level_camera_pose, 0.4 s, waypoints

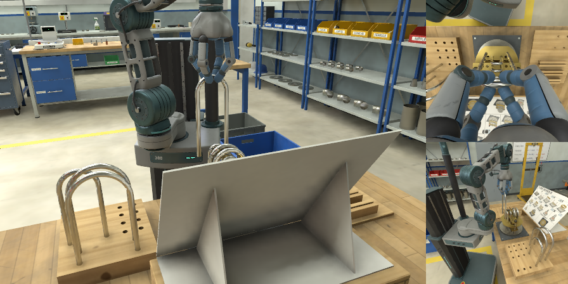R -6 175 902, -1 100 0, 91 1 -41, 15, tips 0 -18 156, 19 0 156, 0 16 157, -17 0 157. Base. Camera 561, -1 37 93, 100 2 0
R499544475499600500591501459015t500500500i500500500m500500500r500500500 B500500500

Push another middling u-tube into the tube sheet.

R504544461500600500591500458000t500518490i474500484m502470480r527500482
